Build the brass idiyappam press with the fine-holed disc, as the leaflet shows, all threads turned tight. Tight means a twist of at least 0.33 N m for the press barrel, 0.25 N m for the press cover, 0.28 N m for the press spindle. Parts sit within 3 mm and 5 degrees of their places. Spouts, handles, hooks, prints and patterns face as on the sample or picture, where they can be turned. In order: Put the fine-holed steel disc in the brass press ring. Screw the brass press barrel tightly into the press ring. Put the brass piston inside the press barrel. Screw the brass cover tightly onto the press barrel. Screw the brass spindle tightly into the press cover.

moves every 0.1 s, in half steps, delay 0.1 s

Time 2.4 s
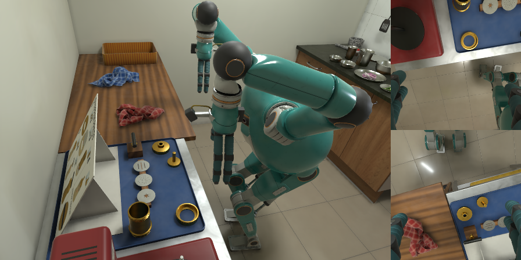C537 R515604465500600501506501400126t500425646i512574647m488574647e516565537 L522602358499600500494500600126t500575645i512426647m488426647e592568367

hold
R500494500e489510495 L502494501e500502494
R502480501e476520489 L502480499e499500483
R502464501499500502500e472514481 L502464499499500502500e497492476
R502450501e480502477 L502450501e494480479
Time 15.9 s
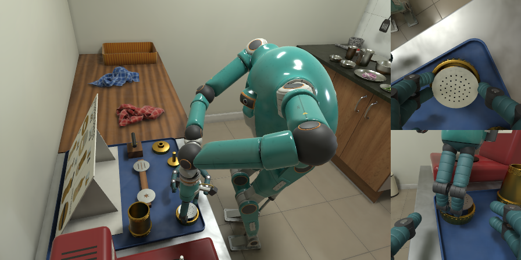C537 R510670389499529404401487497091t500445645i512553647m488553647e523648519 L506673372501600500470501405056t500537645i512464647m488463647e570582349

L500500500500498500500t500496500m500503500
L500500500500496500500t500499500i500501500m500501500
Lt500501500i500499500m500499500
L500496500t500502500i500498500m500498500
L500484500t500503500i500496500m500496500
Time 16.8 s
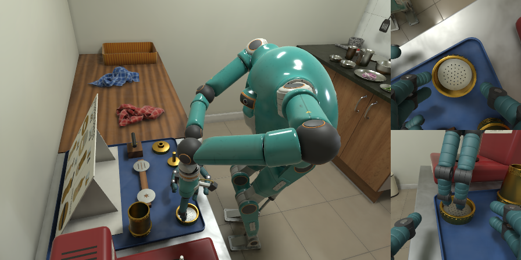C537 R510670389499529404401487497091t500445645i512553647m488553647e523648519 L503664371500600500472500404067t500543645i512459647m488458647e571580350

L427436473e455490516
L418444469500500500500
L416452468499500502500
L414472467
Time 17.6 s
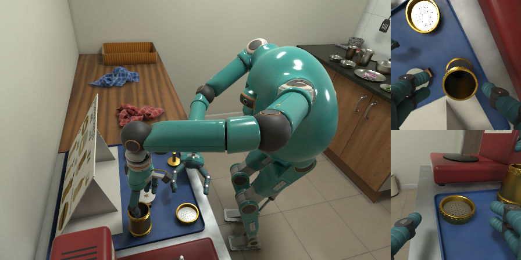C537 R510670389499529404401487497091t500445645i512553647m488553647e523648519 L471649359501600500472500404069t500544645i512457647m488457647e546583360

L495502496
L499500498499500502500
hold
L500502500
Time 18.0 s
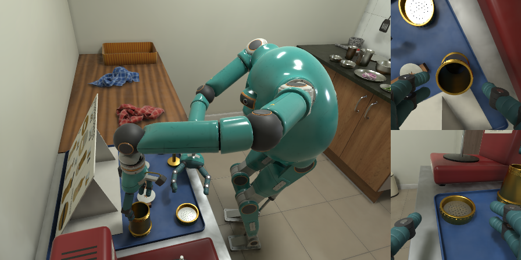C537 R510670389499529404401487497091t500445645i512553647m488553647e523648519 L470649359500600500472500404069t500544645i512457647m488457647e545583360

L500512500
L498524501
L498540501
L498548501
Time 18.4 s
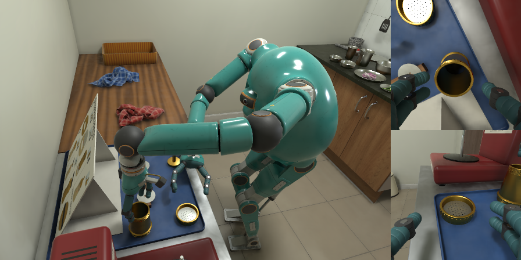C537 R510670389499529404401487497091t500445645i512553647m488553647e523648519 L469653359500600500472500404069t500544645i512457647m488457647e545585360

L500544500
L500532500
L500516500
hold
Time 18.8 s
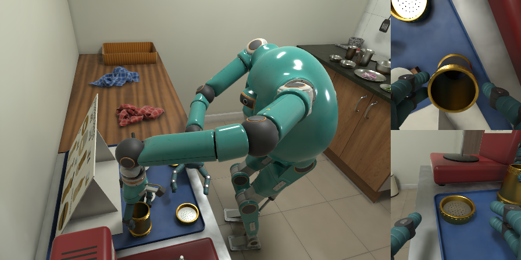C537 R510670389499529404401487497091t500445645i512553647m488553647e523648519 L469661359500600500472500404069t500544645i512457647m488457647e544588360

hold
L500500500t500496500i500504500m500504500
Lt500495500i500505500m500505500
Lt500495500
Lt500495500i500505500m500505500
Lt500495500i500501500m500499500
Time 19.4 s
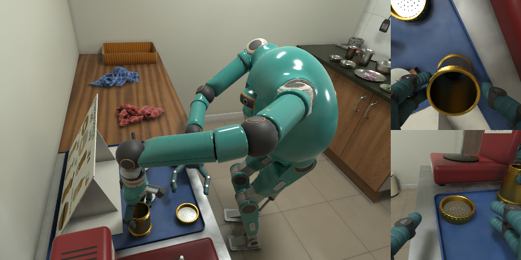C537 R510670389499529404401487497091t500445645i512553647m488553647e523648519 L469661359500600500472500404062t500539645i512461647m488461647e544588360

Lt500495500i500499500m500499500
Li500504499m500504499
Lt500487497i500513498m500514498
Lt500477494i500521496m500521496
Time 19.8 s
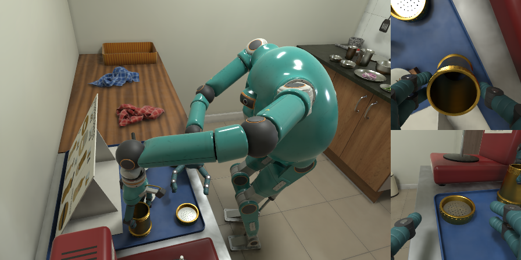C537 R510670389499529404401487497091t500445645i512553647m488553647e523648519 L469661359500600500472500404057t500536645i512462646m488461647e544588360

Lt500474493i500522496m500522496
L500498500500498500500t500473492i500523495m500523495
L500486500500492500500
L504474501500482500500
L520460508500462500500
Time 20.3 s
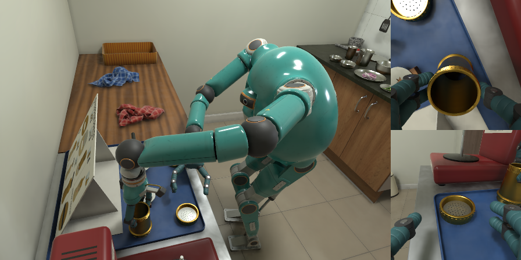C537 R510670388499529404401487497091t500445645i512553647m488553647e523648519 L470659359500600500478500402055t500535645i512463646m488463646e544587360

L543452517500442500500
L568460525498428499500e563462473
L584476532499422498500e574468470
L594486535501420498500e578476471
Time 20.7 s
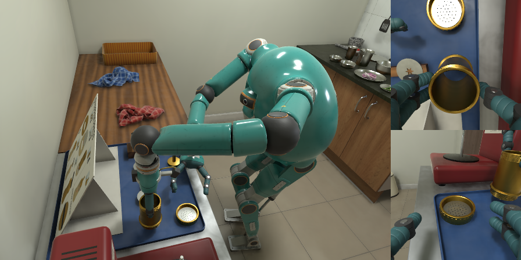C537 R510670389499529404401487497091t500445645i512553647m488553647e523648519 L483652364499600499527499404055t500535645i512464646m488463646e557580354

R501502498 L594488535501422498500
R501508490 L588488533501426498500
R500512479 L577488530501434498500
R498518464501500498500 L555490519501452498500
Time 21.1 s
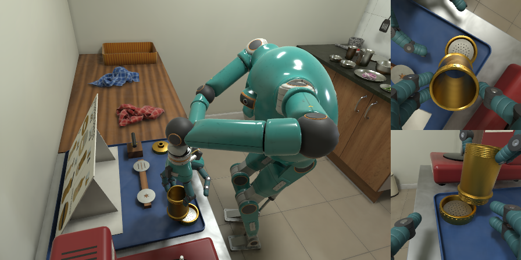C537 R510671386499529404401487497091t500445645i512553647m488553647e523647516 L501650370499600499573500431055t500535645i512463646m488463646e573577350

R498524453 L534494512501470498500
R497522449 L515496505501486498500
R498520451
R500516460
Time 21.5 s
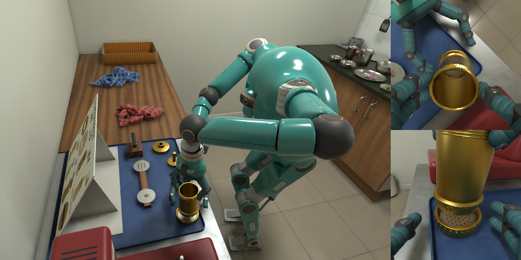C537 R510675377499529404401488497091t500445645i512553647m488553647e527644507 L506650372500600499581500442055t500535645i512463646m488463646e577577349

R501512471 L499498502
R500506485
hold
hold
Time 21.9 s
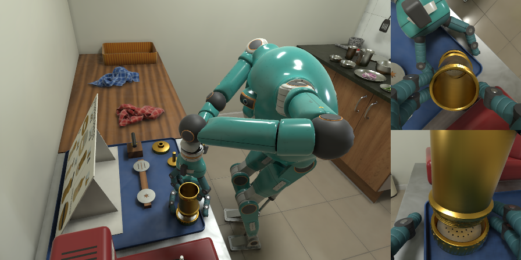C537 R510677372499529404401488497091t500445645i512553647m488553647e535645498 L506650372500600499581500442055t500535645i512463646m488463646e577577349

R500500500 L500496500
hold
hold
Rt500513500m500491500
Rt500515500m500488500
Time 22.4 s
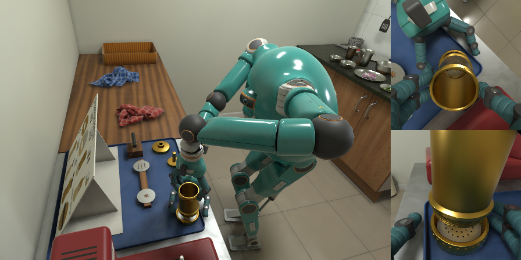C537 R510677372499529404401488497089t500447646i512553647m488552647e535645497 L506650372500600499581500442055t500535645i512463646m488463646e577577349

hold
Rt500518499m500489499
Rm500487499
Rm500486499
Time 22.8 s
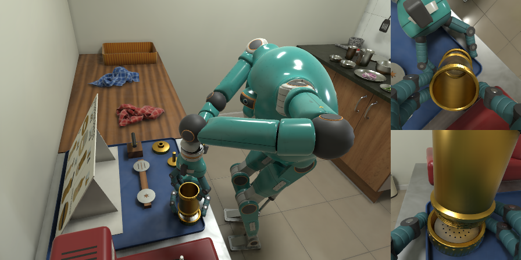C537 R511677372500529404401488497075t500457646i512553647m488544647e535645497 L506650372500600499581500442055t500535645i512463646m488463646e577577349

Rm500485498
Rm500483498
Rm500482498
hold
Rm500482498
hold
Rt500514498
Rt500518498
Rt500522496
Rt500525496
Rt500525496
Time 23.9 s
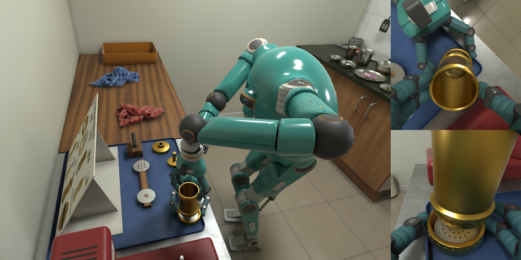C537 R511677372500529404401489497074t500458645i512553647m488544647e535645497 L506650372500600499581500442055t500535645i512463646m488463646e577577349

Rt500525495m500482498
hold
hold
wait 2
L500506500
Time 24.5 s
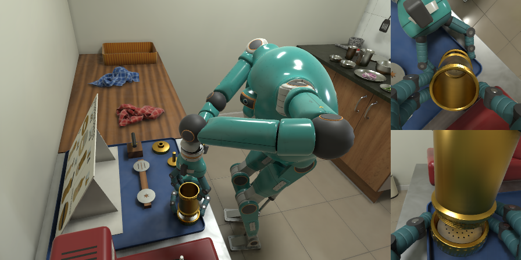C537 R511677372500529404401489496072t500461645i512553647m488547647e535645497 L506650372500600499581500442055t500535645i512463646m488463646e577577349

L502514501
L502520501
L502520501
L500520500
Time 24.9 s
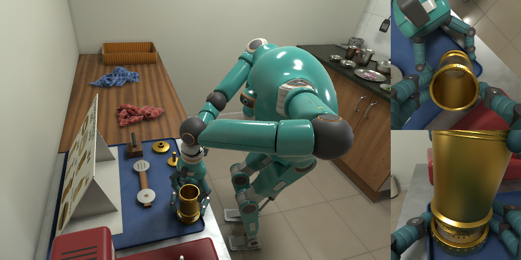C537 R511677372500529404401489496072t500461645i512553647m488547646e535645497 L506654372500600500581500442055t500535645i512463646m488463646e576577349

L500516500
L500508500
hold
hold
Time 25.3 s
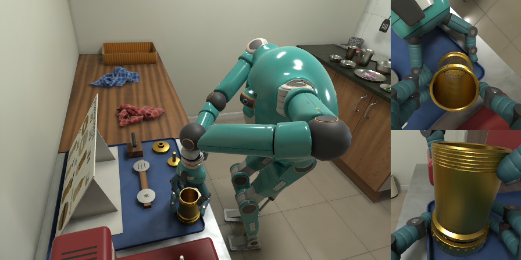C537 R511677372500529404401489496072t500461645i512553647m488548647e535645497 L507657372500600500581500442055t500535645i512464646m488463646e576578349

L499500498500542500500
L499500498502586501500
L499500498502604501500
L498498499500606500500
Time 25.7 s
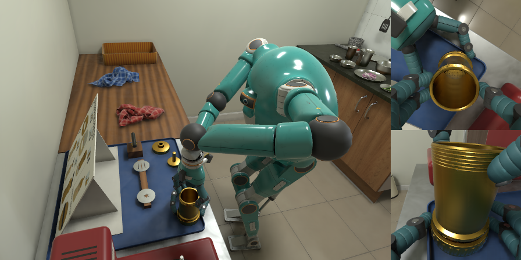C537 R511677372500529404401489496072t500462645i512553647m488548647e535645497 L507657372500600500552501415055t500535645i512464646m488463646e576578349

L498498499499608502500
L498500499499608502500
L498498499502606501500
L498498499502606501500
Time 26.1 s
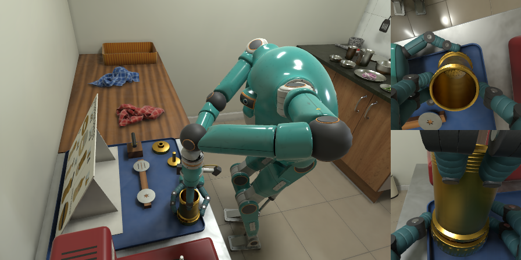C537 R511677372500529404401489496072t500462645i512553647m488548647e535645497 L506657372499600500485500401055t500535645i512464646m488463646e576578349

L498498499499606502500
L498498499499606502500
L500498500502606501500e497494503
L499498502502606501500
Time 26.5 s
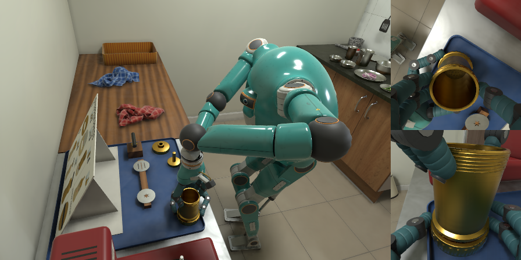C537 R511677372500529404401488497072t500461645i512553647m488548647e535645497 L506657372500600500414500448055t500535645i512464646m488463646e576578349

L499498502501606502500
L500500500501608502500
L500498500501608502500
L500498500500606500500
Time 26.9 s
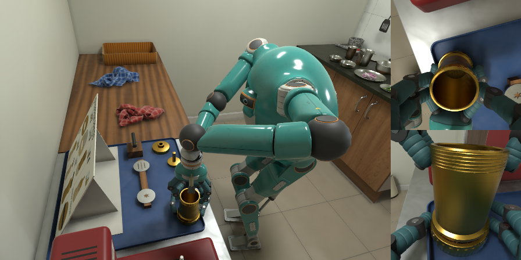C537 R511677372500529404401488497072t500461645i512553647m488548647e535645497 L506657372500600501403499524055t500535645i512464646m488463646e576578349

L500498500500606500500
L500500500502606501500
L500500500502606501500
L501498498501606502500
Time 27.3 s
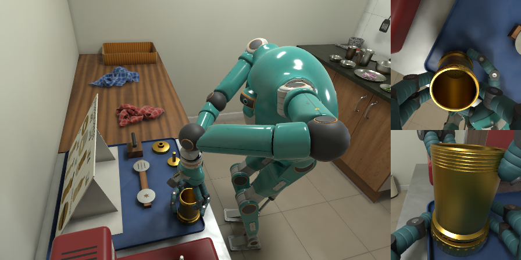C537 R511677372500529404401488497072t500462645i512553647m488548647e535645497 L506657373500600501448500586055t500535645i512464646m488463646e575578349

L501498498501606502500
L501500498502606501500
L500500500502606501500
L500500500502608501500
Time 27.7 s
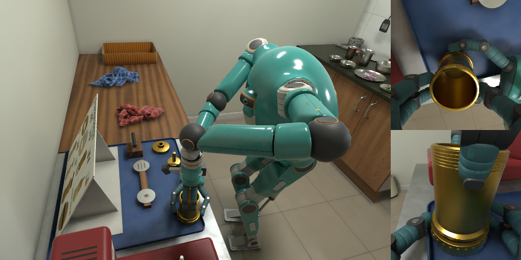C537 R511677372500529404401488497072t500462645i512553647m488548647e535645497 L506657372500600500524499597055t500535645i512464646m488463646e576579349

L501500498501608502500e501496502
L501500498501606502500
L499500498502606501500
L499500498500606500500
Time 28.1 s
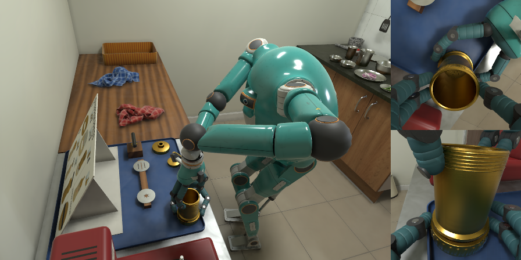C537 R511677372500529404401488497072t500462645i512553647m488548647e535645497 L507657372500600500586500551055t500535645i512464646m488463646e576578349

L498500499502606501500
L499500498502600501500
L499498498500564500500
hold
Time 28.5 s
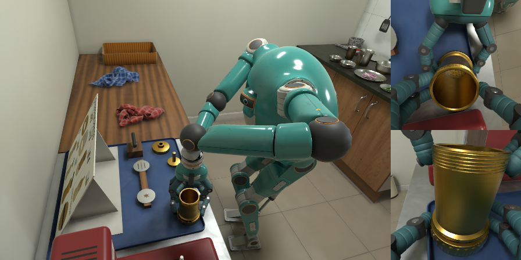C537 R511677372500529404401489497072t500462645i512553647m488548647e535645497 L507657372500600500598500481055t500535645i512464646m488463646e576578349

hold
hold
L498502499501498498500t500486497i500511499m500511499
L498504499501496498500t500501500i500501500m500501500
L499508496t500501500i500499500m500498500
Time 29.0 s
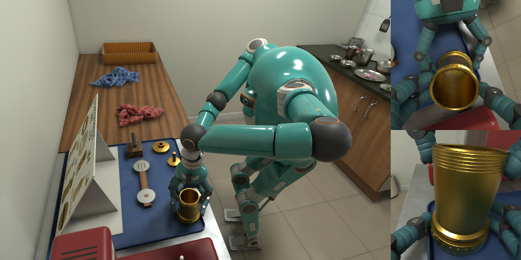C537 R511677372500529404401489497072t500462645i512553647m488548647e535645497 L507657372500600500597500477056t500536645i512464646m488463646e576579349

L500514494501490498500t500502500i500497500m500497500
L500512494499454498500t500502500i500496500m500496500
L501506498499414498500t500505500i500496500m500496500
L500500500498396499500m500498500
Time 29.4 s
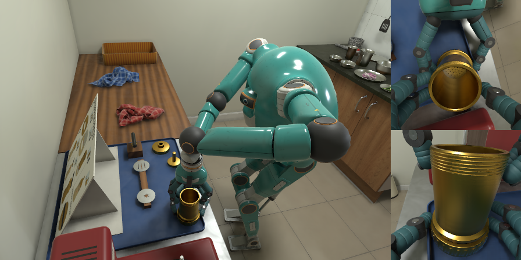C537 R511677372500529404401489496072t500462645i512553647m488548647e535645497 L507659371501600500600499501062t500539645i512460646m488460646e575579349

L499500502498392499500t500503500i500499500m500499500e499494502
L500500500500390500500t500501500
L498500499500392500500
L500502500499392498500
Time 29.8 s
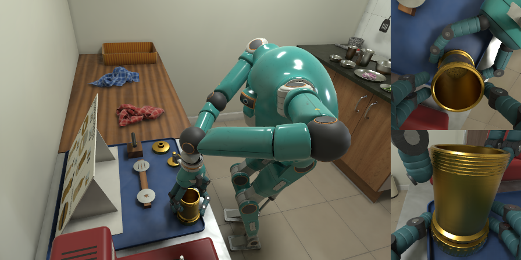C537 R511677372500529404401489496072t500462645i512553647m488548647e535645497 L507659371500600500576500565067t500543645i512458646m488459646e576578349

L498500501499392498500
L500500500499390498500t500499500
L501500498498390499500
L498500499498392499500
